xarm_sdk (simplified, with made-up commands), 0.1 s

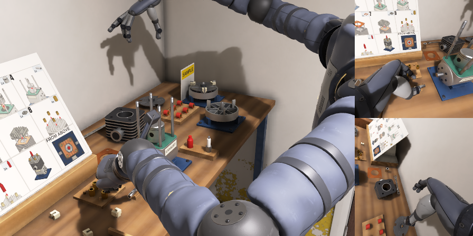R 653 -325 1093, 0 0 -100, 86 52 0, 80, tips 12 -4 123, 21 90 125, 3 90 125, -18 145 97, -38 122 87. L 541 130 864, -8 -57 -82, -99 14 1, 12, tips 15 -28 124, 15 -66 126, 6 -43 74, -10 -40 66, -22 -39 60. Base. Camera 225 841 1380, 24 -88 -42, -97 -26 -1
right.set_servo_cartesian([652.9, -324.8, 1093.3, -180.0, 0.2, 121.2])
right.set_gripper_position(704)
right.move_thumb(11.7, -4.2, 123.4)
right.move_index(20.5, 90.3, 125.5)
right.move_middle(3.4, 90.3, 125.5)
right.move_ring(-17.9, 145.0, 97.0)
right.move_little(-38.0, 122.1, 86.9)
left.set_servo_cartesian([541.4, 129.5, 864.4, 179.6, -35.3, -97.7])
left.set_gripper_position(107)
left.move_thumb(14.8, -27.6, 124.5)
left.move_index(15.3, -65.8, 125.5)
left.move_middle(6.2, -43.5, 74.3)
left.move_ring(-9.9, -40.3, 66.2)
left.move_little(-21.6, -38.8, 60.0)
base.move(0.0, 0.0, 0.0)

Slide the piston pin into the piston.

right.set_servo_cartesian([652.9, -324.8, 1093.2, -180.0, 0.2, 121.2])
right.set_gripper_position(699)
right.move_thumb(11.8, -3.8, 123.4)
right.move_index(20.5, 91.1, 125.1)
right.move_middle(3.7, 90.5, 125.2)
right.move_ring(-17.8, 144.6, 97.1)
right.move_little(-38.7, 123.8, 84.3)
left.set_servo_cartesian([541.2, 129.6, 843.7, 179.7, -35.2, -97.7])
left.set_gripper_position(112)
left.move_thumb(14.7, -26.9, 124.9)
left.move_index(14.8, -66.6, 125.7)
left.move_middle(5.9, -43.4, 74.4)
left.move_ring(-10.0, -40.5, 66.6)
left.move_little(-21.4, -38.8, 60.1)
